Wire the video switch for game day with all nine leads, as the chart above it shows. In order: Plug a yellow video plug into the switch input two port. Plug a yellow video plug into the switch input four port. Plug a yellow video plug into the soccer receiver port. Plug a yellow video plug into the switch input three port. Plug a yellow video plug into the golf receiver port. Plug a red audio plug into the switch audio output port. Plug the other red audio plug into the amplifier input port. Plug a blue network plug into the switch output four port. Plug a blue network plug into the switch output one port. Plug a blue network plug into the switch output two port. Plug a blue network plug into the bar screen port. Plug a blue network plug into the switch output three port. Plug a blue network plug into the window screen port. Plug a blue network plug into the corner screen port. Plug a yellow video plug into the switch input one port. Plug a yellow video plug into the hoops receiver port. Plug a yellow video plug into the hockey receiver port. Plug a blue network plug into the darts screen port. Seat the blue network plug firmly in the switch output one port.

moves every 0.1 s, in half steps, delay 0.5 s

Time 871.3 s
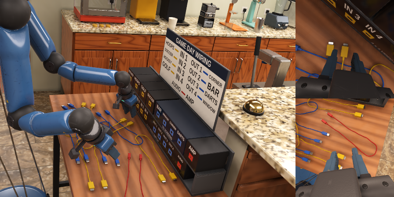C526 R491668482541579546575500433034e408653500 L505698604524592531578500438035e412638598

L503542508
L502544507500498500500
L499538504
L500526500
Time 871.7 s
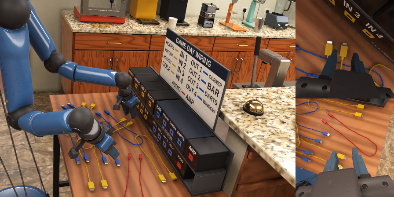C526 R491668482541579546575500434034e408653500 L505699604525592531578500438035e412638598

L500514500
hold
hold
L498498499500500500466
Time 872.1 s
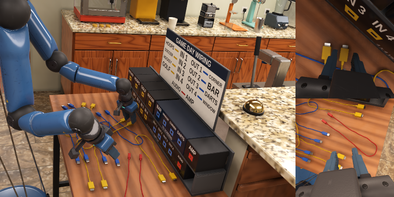C526 R491668482541579546575500434034e408653500 L506708605524592531579500438035e415636598

hold
hold
L500500500
hold
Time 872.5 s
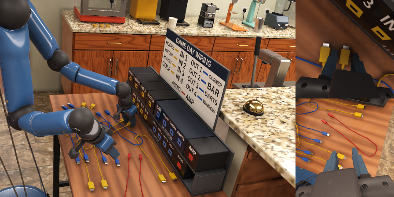C526 R491668482541579546575500434034e408653500 L506711605524592531579500438035e415636598

hold
hold
hold
L502476501
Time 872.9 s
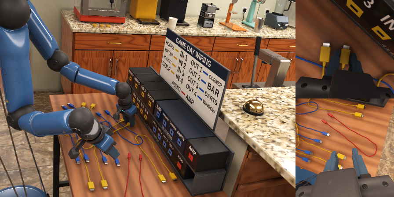C526 R491668482541579546575500434034e408653500 L506711605524592531579500438021e415636598

L500448504500504500500
L497432518500510500500
L495430535500518500500
L493456551501528498500
L493486562503534497500
L494500566503538497500
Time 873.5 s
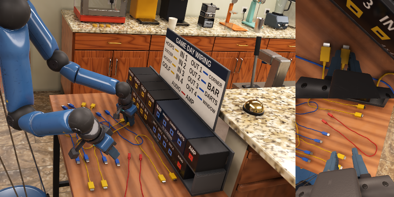C526 R491668482541579546575500434034e408653500 L506705605525592530578500437020e414637599

L494500566503538497500
L494502564501536496500
L495506558501532498500
L503516542503522499500
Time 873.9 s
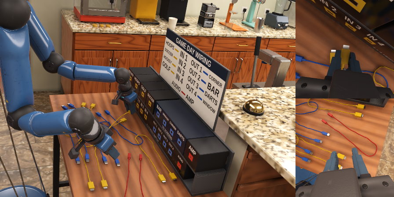C526 R491668482541579546575500434034e408653500 L505696614530592526567499425020e406642604

L512526524503512499500
L511518511
hold
L500500500
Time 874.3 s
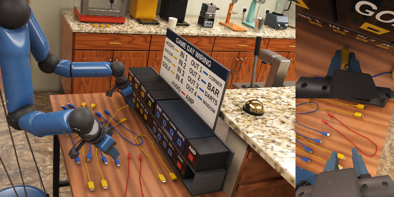C526 R491668482541579546575500434034e408653500 L504696628539591518543499410020e401644611

hold
hold
hold
hold
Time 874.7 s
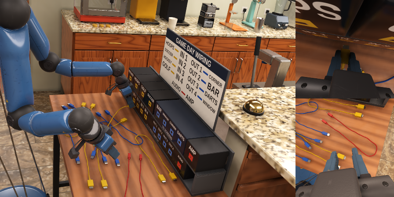C526 R491668482541579546575500434034e408653500 L505700633540590516536500407020e402644612

L505498504
L509498505498500499500
L509500505
L509500504
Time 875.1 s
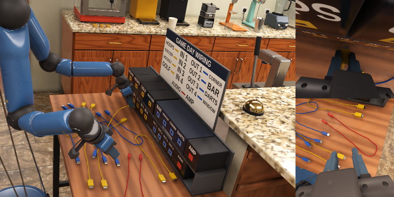C526 R491668482541579546575500434034e408653500 L505700633540590516536500407020e402644612

L509500504
L509500504
L513500505
L517500506500500500500
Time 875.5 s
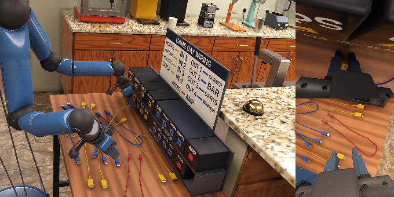C526 R491668482541579546575500434034e408653500 L507700634540590515536499407020e404643613

L519500507
L522500511
L524500511
L527500513
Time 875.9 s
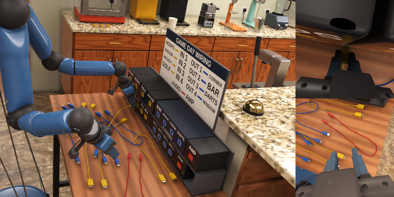C526 R491668482541579546575499434034e408653500 L508700634540591515536499407020e406642613

L531500514
L535500516
L506504502500500500500
hold
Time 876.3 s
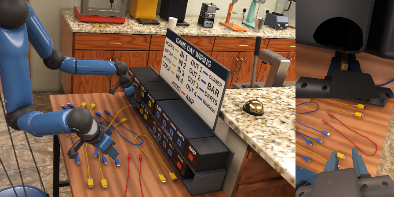C526 R490668482541579546575499434034e408653500 L508700635538591514536499407020e408640614

hold
hold
hold
hold
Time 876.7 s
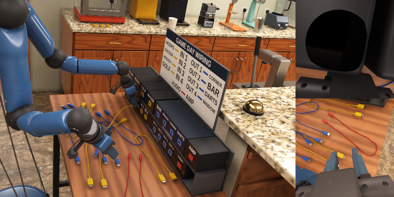C526 R491668482541579546575499434034e408653500 L509700635538592514536499407020e409640614

R509502505499508502500 L506504502
R513502511499516502500 L502504501500500500514
R517502517497524501500
R520500521497532501500 L500502500
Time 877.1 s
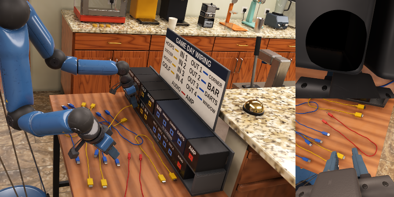C526 R491668482541579546575499434034e408653500 L509700635538592514536499407020e409640614

R521500523499534502500 L490484498
R522500521499534502500 L475462497
R520502521499536504500 L458456508501504498500
R518502520499536504500 L443462521501508496500
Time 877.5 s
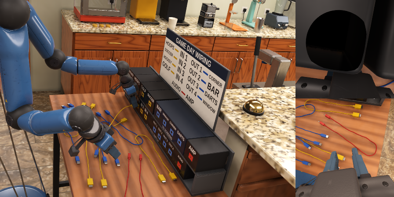C526 R493668484545580540567499425034e406653502 L509700635538592514536499407022e409640614

R518500520499536502500 L437472529501508496500
R520500521499536502500 L438480534500508496500
R521502523499534504500 L439484536500510496500
R521502523499534504500 L439484534501510496500
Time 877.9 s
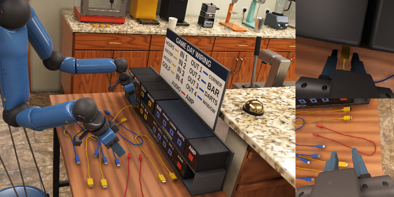C526 R499669490553581524541500409034e401653506 L503693636539591513534499406034e403643614

R522502521501536503500 L439484534501508496500
R523502519501536503500 L439484534501508496500
R520500521500534504500 L439484534501508498500
R520500521500534504500 L439484534501508498500
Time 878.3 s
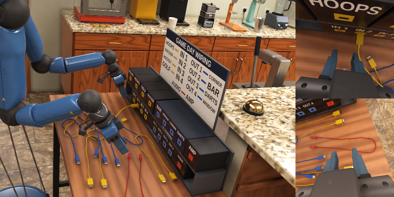C526 R503669495555583508515500401034e399653506 L489688644543590511527499404034e390649614

R522502521501536503500 L441484535501508496500
R519504522501536503500 L439484534500510496500
R519502522501534503500 L439482534500510496500
R520500521501534503500 L439482534501508496500
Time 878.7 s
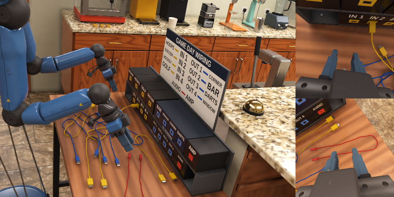C526 R508670499553584493488500401034e403653506 L475684651546588508521499402034e379651614

R520500521501536503500 L439484534501508496500
R520502521503536503500 L440484533500508496500
R520502521503534503500 L439482534500508496500
R519500522503534503500 L439484534501508498500
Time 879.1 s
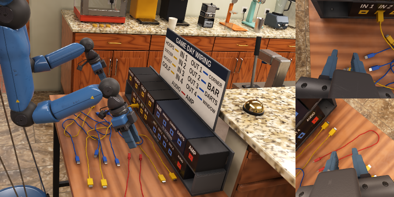C526 R513670504548585480461500408034e411653507 L462680659550587505513498401034e371653612

R519500522503534503500 L439484534501508498500
R518502520501530503500 L439484534500510496500
R514500514502522501500 L439482534500510496500
R508500507502516501500 L439482534500508496500
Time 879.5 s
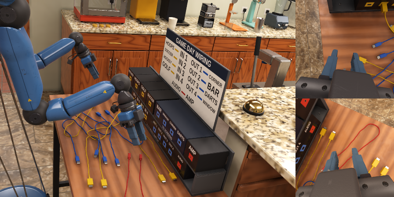C526 R517671508540587470441500420034e421651510 L450677666553585502508498400034e366653610

R503500503 L439482534500508496500
R499500502500502500500 L438484532499508497500
L438484532499508497500
L442484533500508496500
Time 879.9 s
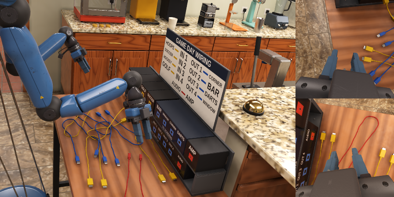C526 R521671512530588463423500436034e430648514 L434673674556583498500498400034e365653611

L452486531501508498500
L462490522500506500500
L480494512
L495498502
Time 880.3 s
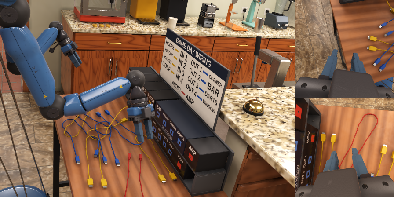C526 R521671513529588463421500438034e432648514 L421669682558581494493498400034e365653614

L501500498500500500500
L501500498
R500500500
R500508500e502510501 L500508500e500510500
